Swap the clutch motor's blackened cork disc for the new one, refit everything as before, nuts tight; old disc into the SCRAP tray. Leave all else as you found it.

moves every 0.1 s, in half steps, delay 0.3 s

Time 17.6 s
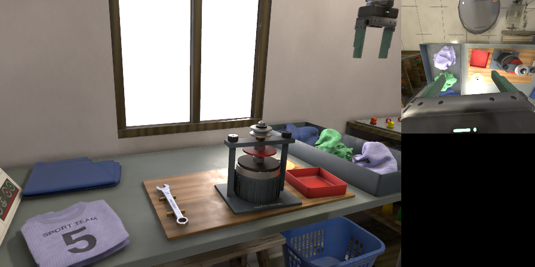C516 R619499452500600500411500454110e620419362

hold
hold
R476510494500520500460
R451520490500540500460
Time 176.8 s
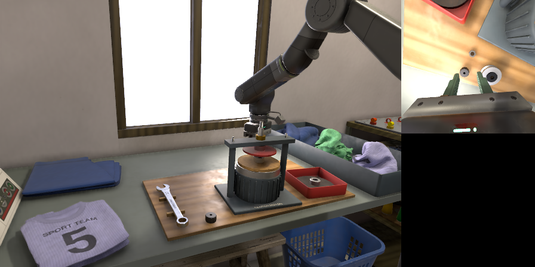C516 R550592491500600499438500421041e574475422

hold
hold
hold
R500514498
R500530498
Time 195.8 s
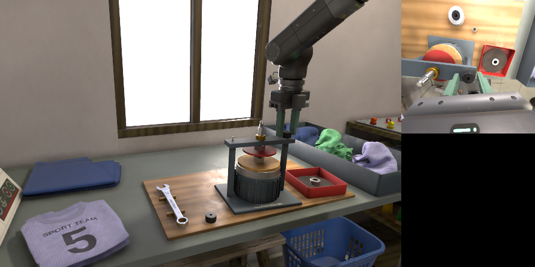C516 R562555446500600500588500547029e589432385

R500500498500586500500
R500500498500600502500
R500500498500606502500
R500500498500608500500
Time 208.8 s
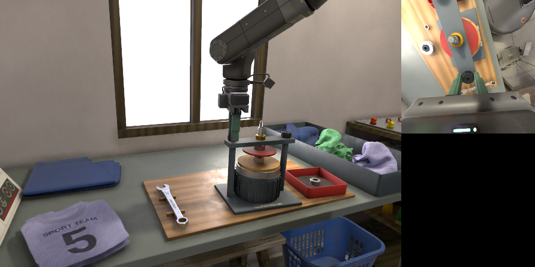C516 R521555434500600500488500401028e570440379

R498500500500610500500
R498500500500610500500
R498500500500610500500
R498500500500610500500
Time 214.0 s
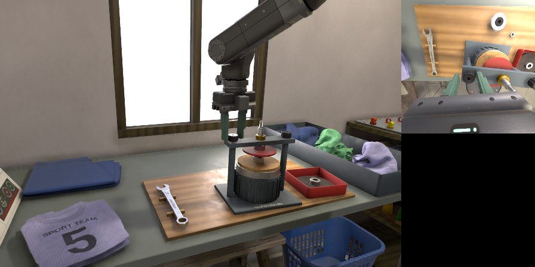C516 R520555434500600500579500562041e569440379

R502500498500510502500
R500500498500534502500
R502500498500560502500
R500500498500584502500
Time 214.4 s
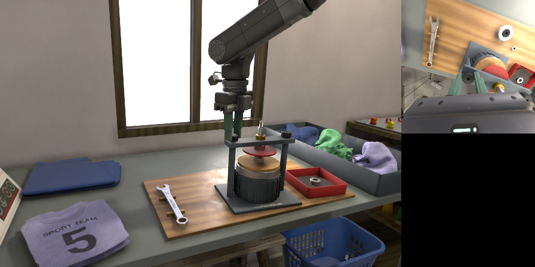C516 R521555435501600500573499568028e570440379

R500500498500602502500
R500500498500608502500
R500500498500610502500
R500500498500610502500
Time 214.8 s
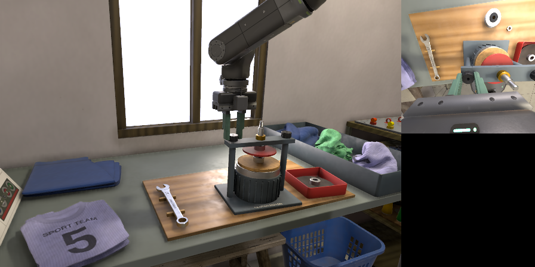C516 R521555435501600500597499524028e570440380

R498500498502610502500
R498500498502610502500
R498500498502610502500
R498500498502610500500
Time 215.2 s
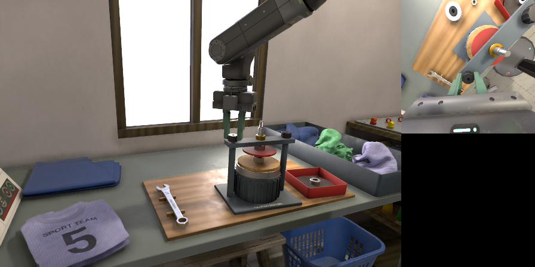C516 R521555435500600500578499437028e570440380

R498500498502610500500
R498500500502608500500
R498500500502608500500
R498500500502610500500
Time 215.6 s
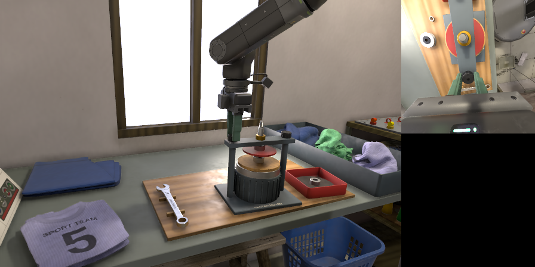C516 R521555434500600499517499401028e570440380

R498500500502610498500
R498500500502610498500
R498500500502610498500
R498500502500610498500
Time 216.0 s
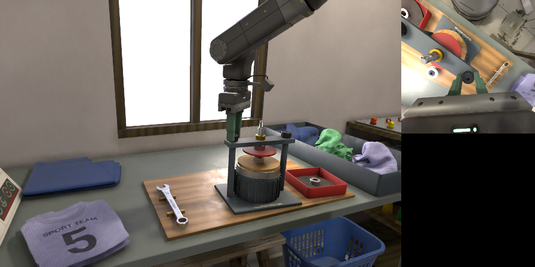C516 R521555434500600499439499421028e570440380

R498500502500610498500
R500500502500608498500
R500500502500608498500
R500500500500610498500
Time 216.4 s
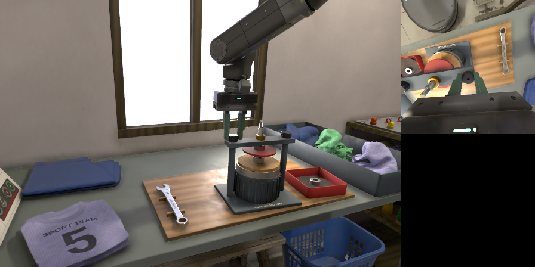C516 R521555434499600500400499502028e570440379

R500500500500610498500
R500500500498610498500
R502500500498610500500
R502500500498610500500
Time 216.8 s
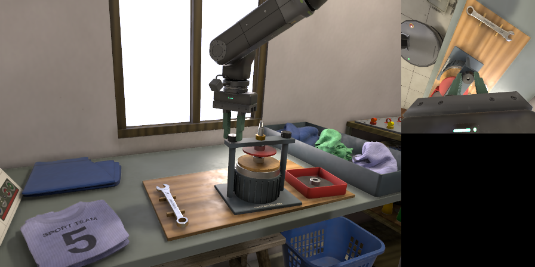C516 R521555434500600500426499567028e570440379

R502500500498606500500
R502500498498592500500
R502500498498574500500
R502500498498542500500
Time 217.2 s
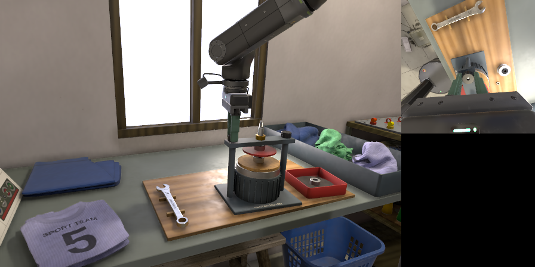C516 R520555434500600501508499600028e570440379

hold
hold
R502500498498498500514
R502500498498494500500
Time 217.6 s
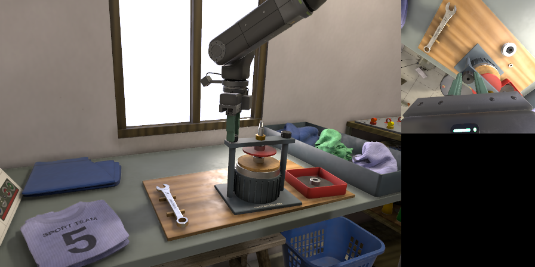C516 R521555434500600501542499591028e569440379

R502500498498484500500
R502498498498466500500
R502496498500436500500
R502498498500408502500
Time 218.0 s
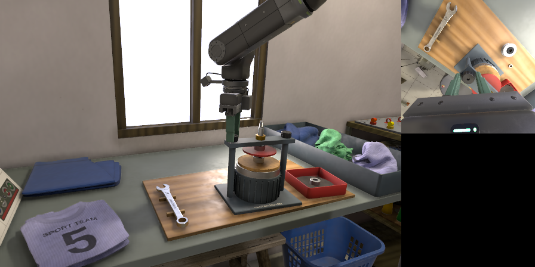C516 R520555434500600500539500592042e569440379

R502498498500394500500
R502498500500392500500
R502498500500392500500
R502498500500392500500
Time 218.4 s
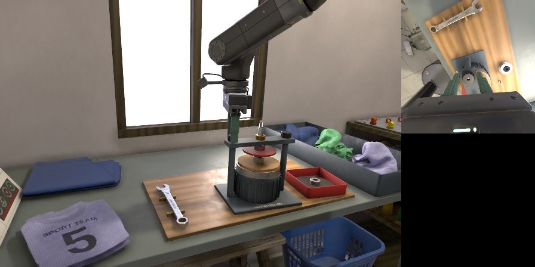C516 R520555434500600500475500597042e569440379

R502498498500392500500
R502498498500392500500
R504498498500392500500
R504498500500390500500
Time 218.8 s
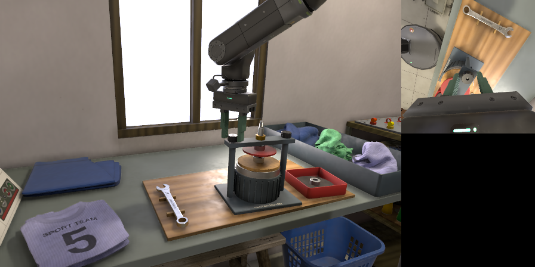C516 R520555434500600500412500548042e569440379

R502500500500392500500
R502500498500392500500
R502498498500392500500
R502498498500392500500
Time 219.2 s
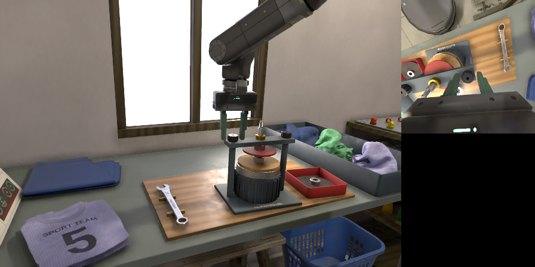C516 R521555434500600500403500477042e570440379

R502498500500392500500
R502498500500392500500
R502498498500392500500
R502498498500392500500
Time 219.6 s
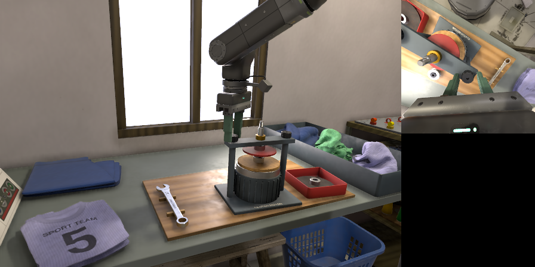C516 R520555434500600500459500409042e570440380

R502498498500392500500
R502498500500392500500
R502498500502392500500
R502498500502392500500
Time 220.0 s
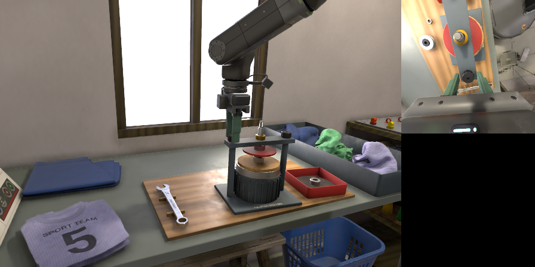C516 R520555434500600500539500408042e570440380

R502498498500390500500
R502500498500392500500
R502500498500392500500
R502498498500392500500
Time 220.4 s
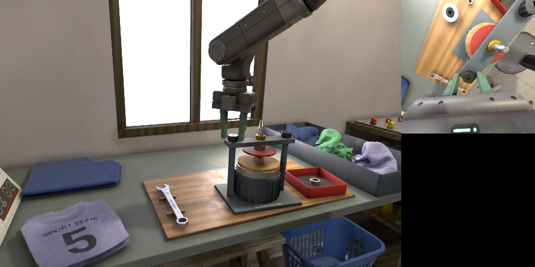C516 R520555434500600500594500466042e569440379

R502498500500392500500
R502498500500398500460
R504498500500436500460
R504498498500478502460
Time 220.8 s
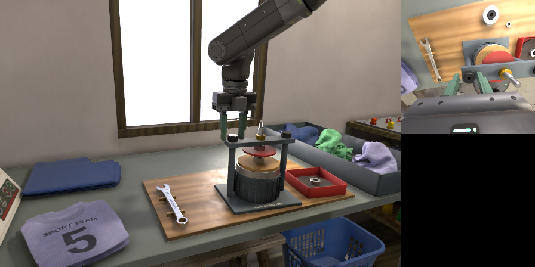C516 R520555434500600500589500546042e569440379

R502498498
R502498498500510500500
R500498498500534500490
R500498498498560500490
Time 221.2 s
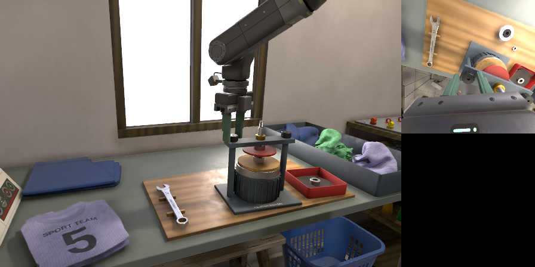C516 R521555434500600500572500569028e570440380

R500498498498586500490
R500498498500602500500
R500498498500608500500
R500498498500610500500
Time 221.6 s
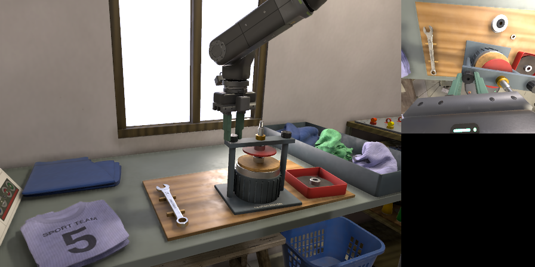C516 R521555434500600500594500534028e570440380

R500498498500610500500
R500498498500610500500
R500498498500610500500
R498498498500610500500
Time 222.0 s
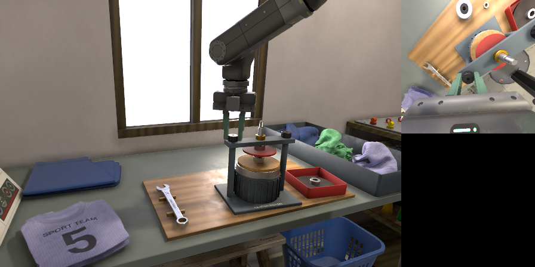C516 R521555434500600500589500455028e570440380

R498498498500612500500
R498498498500612500500
R498498500500610500500
R498498500500610500500
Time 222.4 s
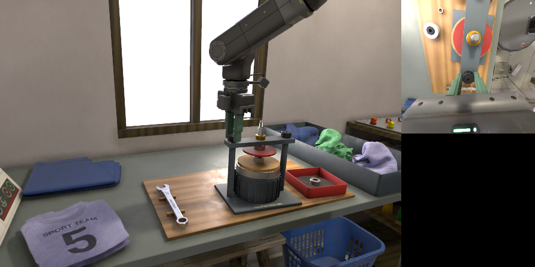C516 R521555434500600500527500404028e570440380

R498498500500610500500
R498498500500610500500
R498498500500610500500
R498498500500610500500
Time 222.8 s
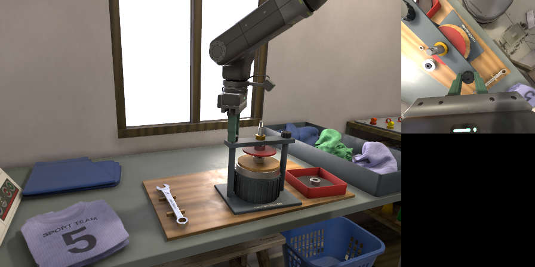C516 R521555434500600500448500415028e570440380

R500498500500610500500
R500498500500610500500
R500498500500610500500
R500498500500610500500
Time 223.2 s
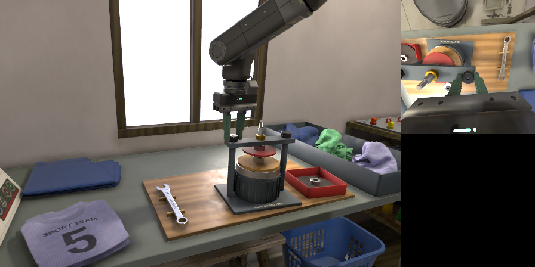C516 R521555434500600500402500480028e570440380

R500498500500610500500
R500498500500610500500
R500498500500612500500
R500498500500614500500
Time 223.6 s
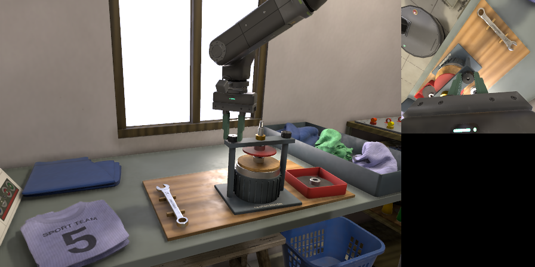C516 R521555434500600500418500558028e570440380

R500498500500616500500
R500498500500616500500
R502498500500604500490
R502498498500582500490
